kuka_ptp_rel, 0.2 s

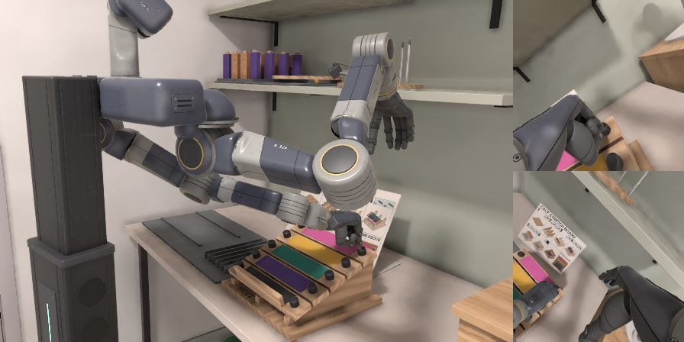R joints 82 91 -45 93 86 -98 9, 428 -426 453, 0 0 -100, 100 0 0, 96, tips 15 -12 123, 21 106 124, 4 106 125, -13 107 122, -28 104 102. L joints -49 63 -60 39 -14 -63 86, 476 -357 175, 44 -20 -88, -85 24 -48, 0, tips 21 -44 80, 17 -50 125, 6 -43 74, -10 -40 66, -23 -39 60. Torso joints 620. Base. Camera -504 -848 604, 74 64 -21, 66 -75 2

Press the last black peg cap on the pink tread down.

R: PTP_REL {A1 0.27, A2 0.17, A3 0.38, A4 0.81, A5 0.29, A6 -0.28, A7 0.60}
L: PTP_REL {A1 1.89, A2 -1.40, A3 0.14, A4 7.88, A5 -0.39, A6 -5.40, A7 -1.79}
